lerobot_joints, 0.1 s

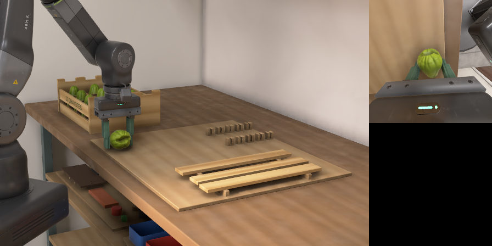R joints 21 22 118 0 40 109, 326 -175 26, 0 0 -100, -76 65 0, 51. Torso joints 381. Camera -1004 -939 505, 88 38 -27, 40 -92 1
{"j1.pos": 21.5, "j2.pos": 22.4, "j3.pos": 117.6, "j4.pos": -0.2, "j5.pos": 39.9, "j6.pos": 109.3, "grip.pos": 47, "t1.pos": 381.0}

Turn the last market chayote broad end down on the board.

{"j1.pos": 21.5, "j2.pos": 23.2, "j3.pos": 117.8, "j4.pos": -0.2, "j5.pos": 38.8, "j6.pos": 109.4, "grip.pos": 43, "t1.pos": 381.1}
